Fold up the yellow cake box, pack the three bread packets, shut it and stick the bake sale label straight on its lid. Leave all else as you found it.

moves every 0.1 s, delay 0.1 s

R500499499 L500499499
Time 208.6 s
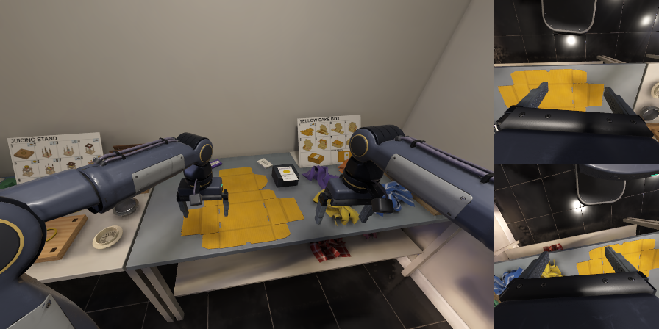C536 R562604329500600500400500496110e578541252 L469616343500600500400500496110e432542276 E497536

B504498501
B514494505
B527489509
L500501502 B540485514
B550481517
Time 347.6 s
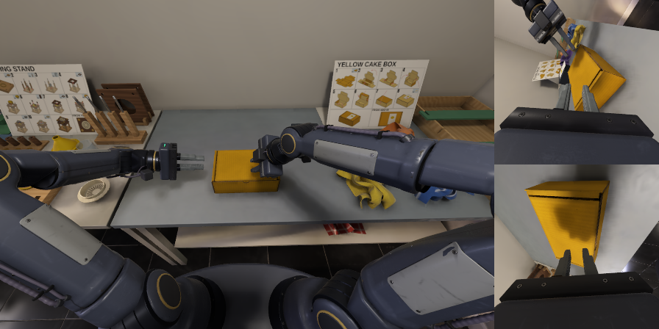C551 R506618348459582540504545411022e570535268 L463618351594529517478591465022e407549283 E500550

R536495512520502497500 L491495505501507518500
R535495511520501498500 L491494504501507517500
R535495511519501498500 L491494504500506517500
R528495508514501498500 L493495503500505514500
R520496506510501498500 L495497502500504510500
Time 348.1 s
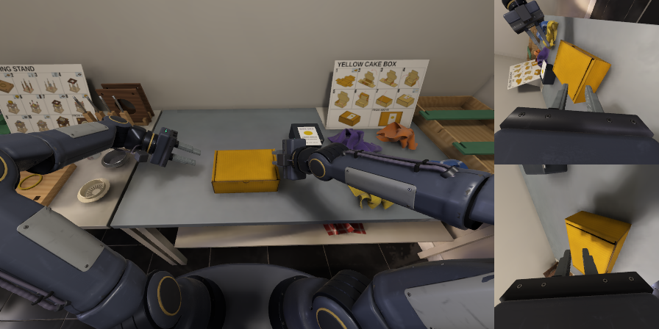C551 R524615354463565567504573431022e578536257 L458616353582557507447580470033e412545280 E500550

R515497505508501499500 L496498502500503507500
R513498503508500499500 L496497502500502507500
R517497504509501499500 L496497501500503508500
R525496507513502498500 L493496502501505511500
R533494510517502498500 L491495504501506515500
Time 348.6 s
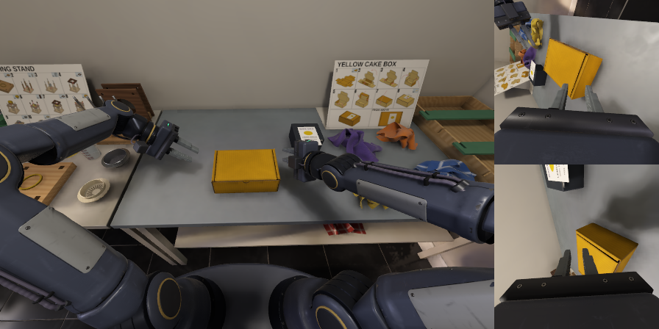C551 R533614357465554576505583444022e579536254 L456614355573569503434571474033e414544281 E500550

R536495511519502497500 L490494505500506517500
R536496512519501498500 L491494506500507518500
R537500515518501499500e486497530 L492496508500507518500
R536505518517499500500 L494498509500507517500
R536510522516496502500 L495499510500507518500
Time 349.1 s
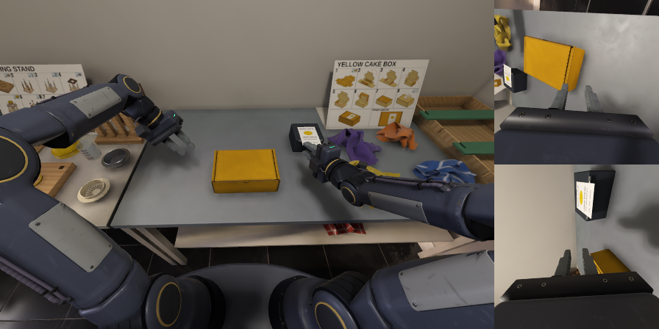C551 R551613364468528591507596473022e577536259 L451612358548587495413547483033e418544284 E500550

R537517525514494504500 L495499511501506518500
R536521527513492505500 L496499511501506518500
R534522526512492505500 L496499509500506516500
R522515516508495504500 L498499506500504510500
R508505505 L499499501500502504500
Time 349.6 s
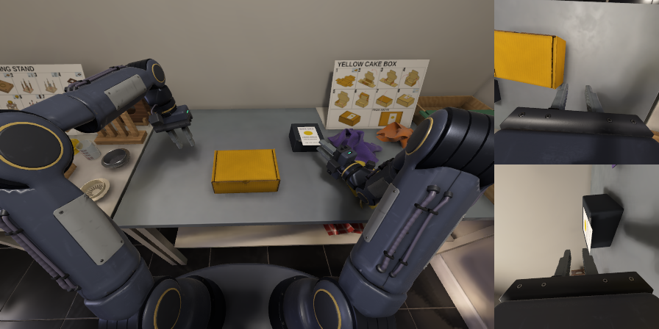C551 R569623377456505590502600496022e573547296 L449612364519598492402519494033e424544291 E500550

R500497499
hold
hold
hold
R499499499
R498499499 L499500499
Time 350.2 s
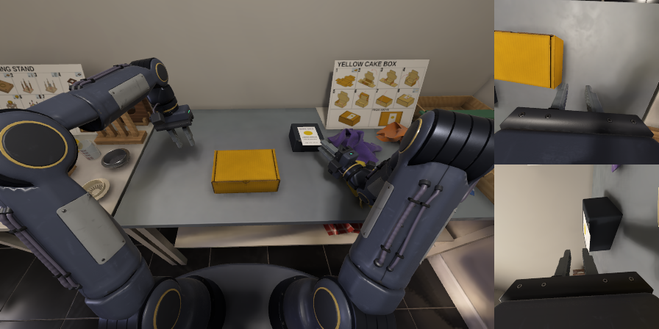C551 R570623377456503590501600497022e575550300 L448612364518598492402517495033e425545292 E500550

hold
hold
hold
R500506501
R499513503
R498516505
